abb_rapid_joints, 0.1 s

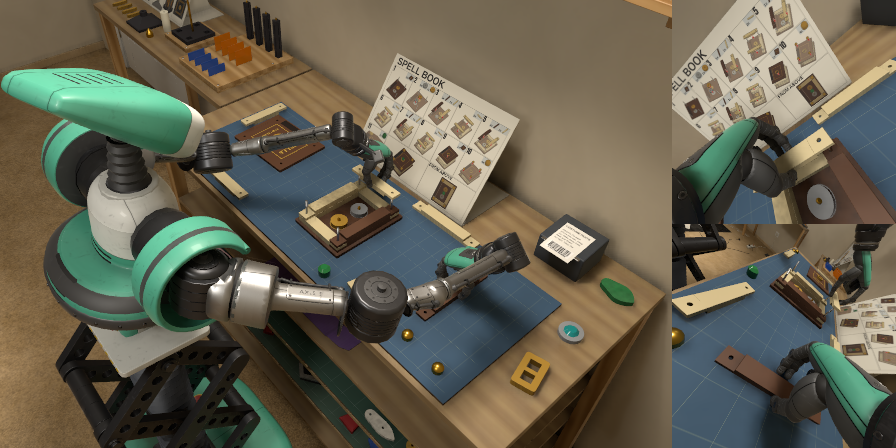R joints 82 47 -82 45 121 -84 -96, 567 -352 31, 0 0 -100, 1 100 0, 33, tips 15 23 125, 24 71 126, 6 71 125, -10 40 66, -21 39 59. L joints 67 5 -52 72 21 -85 46, 634 -13 96, -1 2 -100, -100 -1 1, 26, tips 15 -26 124, 24 -67 125, 6 -67 125, -10 -40 63, -21 -39 57. Torso joints 257. Base. Camera -193 -859 1081, 46 56 -70, 77 -63 0
T_ROB_R: MoveAbsJ [82.2,46.8,-81.5,44.9,121.5,-84.3,-96.1], vmax, fine, tool0;
T_ROB_R: g_MoveTo 32.8;
T_ROB_R: Set_thumb [14.8,23.1,124.6];
T_ROB_R: Set_index [24.2,70.6,125.5];
T_ROB_R: Set_middle [6.2,71.2,125.1];
T_ROB_R: Set_ring [-9.5,40.3,66.1];
T_ROB_R: Set_little [-21.4,39.3,59.2];
T_ROB_L: MoveAbsJ [67.4,5.0,-51.6,71.7,21.4,-85.0,45.7], vmax, fine, tool0;
T_ROB_L: g_MoveTo 25.9;
T_ROB_L: Set_thumb [15.0,-26.0,124.2];
T_ROB_L: Set_index [24.1,-66.5,125.1];
T_ROB_L: Set_middle [6.2,-67.3,125.5];
T_ROB_L: Set_ring [-9.8,-40.1,63.4];
T_ROB_L: Set_little [-20.9,-39.4,57.3];
Set_torso [257.5];
Set_base [0.0,0.0,0.0];

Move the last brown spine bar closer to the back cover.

T_ROB_R: MoveAbsJ [81.6,46.3,-81.4,44.1,121.4,-84.1,-96.7], vmax, fine, tool0;
T_ROB_R: g_MoveTo 21.3;
T_ROB_R: Set_thumb [14.7,27.6,124.6];
T_ROB_R: Set_index [24.2,64.7,125.5];
T_ROB_R: Set_middle [6.2,63.2,125.0];
T_ROB_R: Set_ring [-9.5,40.4,66.3];
T_ROB_R: Set_little [-21.3,39.3,59.3];
T_ROB_L: MoveAbsJ [67.3,4.8,-52.0,71.4,21.0,-85.0,45.7], vmax, fine, tool0;
T_ROB_L: g_MoveTo 23.2;
T_ROB_L: Set_thumb [15.0,-27.1,124.3];
T_ROB_L: Set_index [23.7,-65.6,125.5];
T_ROB_L: Set_middle [6.2,-67.4,125.2];
T_ROB_L: Set_ring [-9.9,-40.3,63.6];
T_ROB_L: Set_little [-20.6,-39.4,57.3];
Set_base [0.0,-0.1,0.0];
